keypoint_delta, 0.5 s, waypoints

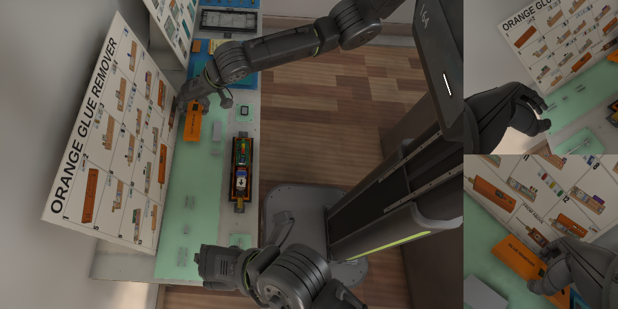R -85 659 459, 0 100 0, -100 0 5, 36, tips 13 15 104, 20 64 105, 5 64 105, -8 35 48, -18 35 43. L -9 559 79, 1 98 21, 100 0 -6, 15, tips 13 -26 104, 20 -53 105, 6 -53 106, -8 -34 55, -18 -33 50. Base. Camera 687, 2 89 45, 100 -2 0

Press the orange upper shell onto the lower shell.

R532459460485499500514499499t501515497i499492499m500493498r500501499l500499500 L500500500t500500500i500499501m500499499r500500500l500500500 B500500500
